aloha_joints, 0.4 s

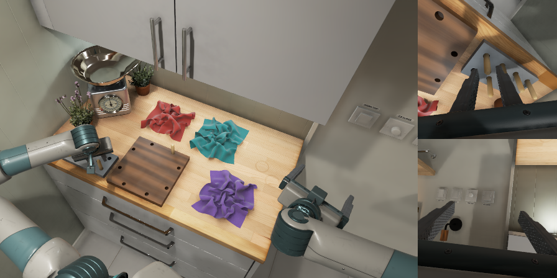R joints 143 42 -94 136 -99 102 -78, 518 -223 401, 85 -24 -47, 27 96 0, 128. L joints 132 84 -121 128 -101 95 -93, 467 522 82, 24 25 -94, -71 70 0, 35. Torso joints 649. Base. Camera 19 -74 1092, 57 20 -79, 41 -91 6
[2.296, 1.463, -2.119, 2.232, -1.763, 1.653, -1.625, 0.27, 2.498, 0.731, -1.633, 2.366, -1.735, 1.773, -1.367, 1.00, 0.649, 0.000, 0.000, 0.000]

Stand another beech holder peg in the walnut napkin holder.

[2.246, 1.474, -2.136, 2.243, -1.811, 1.610, -1.610, 0.27, 2.499, 0.731, -1.633, 2.367, -1.735, 1.774, -1.366, 1.00, 0.649, 0.000, 0.000, 0.000]
